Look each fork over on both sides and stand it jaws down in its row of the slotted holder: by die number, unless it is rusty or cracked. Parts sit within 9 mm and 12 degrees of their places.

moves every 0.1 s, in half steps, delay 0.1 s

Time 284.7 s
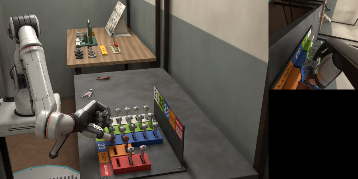C523 R477649510586548520481494598016t525539655i525590656m509564589r486561580l469559572e396555542

R479478498t500502500i500501500m500498507r500500504l500499502
R477474496m500498510r500499506l501497507
R479474496m500498510r500499504l501499506
R481480498t499501500m500500509r500496506l501499503
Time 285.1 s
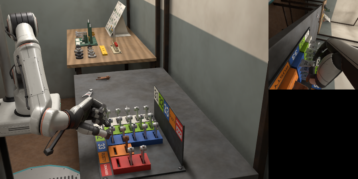C523 R473645509586548520481494598014t525541654i525591656m509562595r486560583l469557575e394553544

R490488500r500497505l501500502
Rm500501504r500501505l500500502
Rr500501505l500500502
Rr500500503l500500502
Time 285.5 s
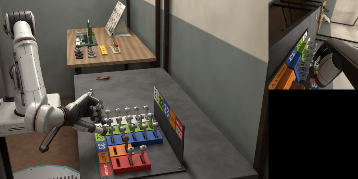C523 R470642509586548520481494598013t524542654i525591657m509562604r486557590l469556580e392552544

Rr500499502l501500502
Rr500499501l501500502
R498496502498500498500t500497500i499503500l501500502
R500486508493498497500t499492500i498508500
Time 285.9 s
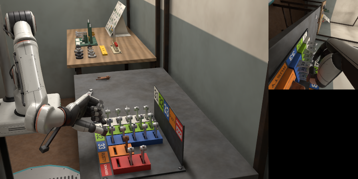C523 R470642509586548520481494598013t524542655i525591657m509562605r486557593l469556583e392552544

R502474518486494493500t499490501i498510501l500499502
R512462538475486489500
R522456559464478485500
R531456575458472484500i500501500l501500500
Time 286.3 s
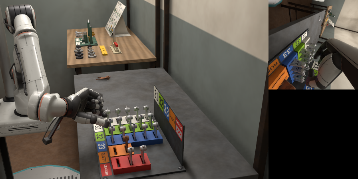C523 R472636514588544520474509596028t523532655i523601657m509562605r486557594l469555585e391548550

R533464583458468484500
R534472587460466485500
R533480591461464487500
R529486594461462487500
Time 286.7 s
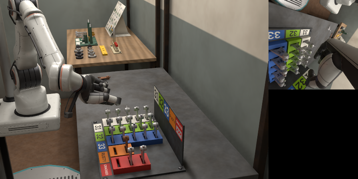C523 R480629533587541527456542579029t523531656i523602657m509562605r486557594l470556585e390539568

R525492595463462487500
R521496594465462487500
R519498594463462487500
R516502593463460487500
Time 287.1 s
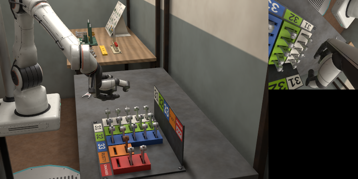C523 R485627554582542540443567548029t523531656i523602657m509562605r486557594l470556585e385534582

R512506591465460487500
R510508592465460487500
R507508588465460487500
R505510585465460487500
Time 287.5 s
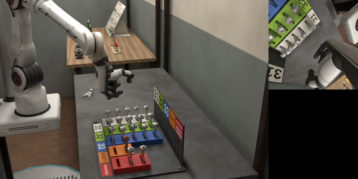C523 R488629575573546551442581509029t523531656i523602657m509562605r486557594l470556585e378532593

R503512585466460484500
R503512585466460482500
R500512582466460482500
R499512578467460480500
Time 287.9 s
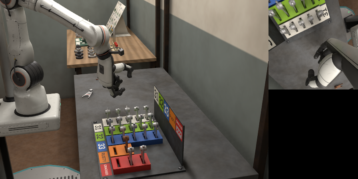C523 R488632594562552559456585470029t523531656i523602657m509562605r486557594l470556585e369531598

R501512575469460480500
R501512577469460478500
R501512577471460475500
R499512576473460475500
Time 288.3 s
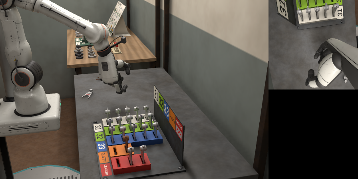C523 R488635611552558563484579440029t523531656i523602657m509562605r486557594l470556585e362532598

R499510578472458473500
R499510578474458473500
R498510580478458472500
R496510580480458471500
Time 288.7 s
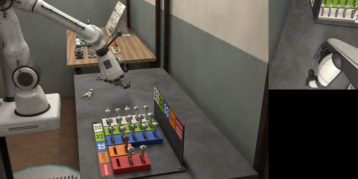C523 R488638629543562566521564426029t523531656i523602657m509562605r486557594l470556585e358532595

R494512581482456471500
R492514581484454473500
R492516581486452472500
R487520580489452474500
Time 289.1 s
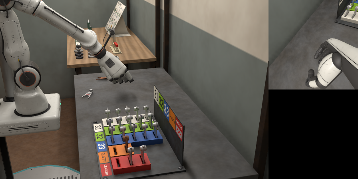C523 R486641648533563570558545432029t523531656i523602657m509562605r486557594l470556585e360532594

R484524575491454477500
R489516547495470487500
hold
hold
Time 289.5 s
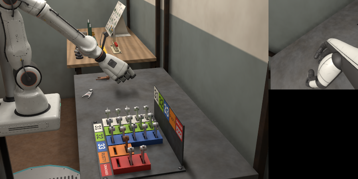C523 R483644661521564574580532450029t523531656i523602657m509562605r486557594l470556585e366532595

hold
hold
hold
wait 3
R501500494
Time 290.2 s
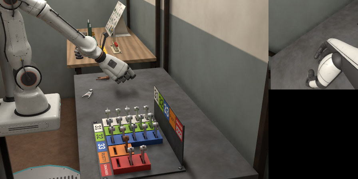C523 R483644661521564574580532449029t523531656i523602657m509562605r486557594l470556585e366532595

hold
hold
R498484502501498496500
R499468506500494490500
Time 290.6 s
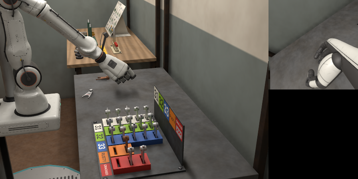C523 R483644660522564574580532449029t523531656i523602657m509562605r486557594l470556585e366532595

R506456521498482480500
R513450536494468471500
R513456546492460469500
R511464553490456469500
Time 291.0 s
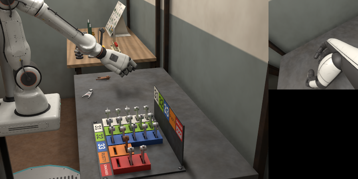C523 R485635666519563575592516464029t523531656i523602657m509562605r486557594l470556585e364532594

R503470555490454471500
R495478556491454475500
R487486556491452477500
R482494555490450480500
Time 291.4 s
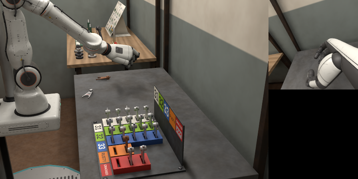C523 R484630679506567574600495497029t523531656i523602657m509562605r486557594l470556585e369531597

R476500552490448482500
R471508551491448485500
R468516545489448488500
R467522539490448490500
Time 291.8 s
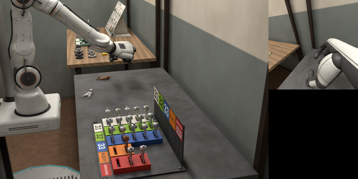C523 R478631690487573567592484536029t523531656i523602657m509562605r486557594l470556585e378532600

R466526533490448492500
R465530527488446492500
R463534520487446495500
R464538513485446495500
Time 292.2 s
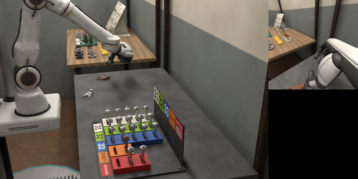C523 R469638696469581550569483570029t523531656i523602657m509562605r486557594l470556585e390534605

R468540504485448495500
R469544500485448497500
R471548496484450499500
R473552495484456501500
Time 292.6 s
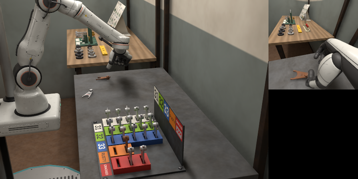C523 R461648696456587525536492593029t523531656i523602657m509562605r486557594l470556585e402538611

R477546498489470504500
R484536501493486505500
R490518500
R496502499
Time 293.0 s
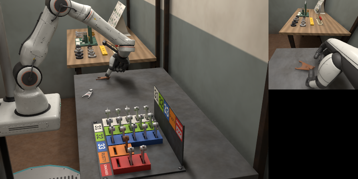C523 R457657695451587508518501598029t523531656i523602657m509562605r486557594l470556585e412544618

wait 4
R498498498
hold
hold
hold
R493506497t501505499i501495499
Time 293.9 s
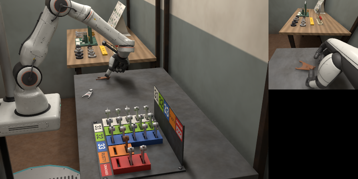C523 R457657695451587509518500598029t523531656i523602657m509562605r486557594l470556585e412544618

R489514494
R485522495t500504499
R483526497t500505500i500495500
R485526499500498500500i500495500
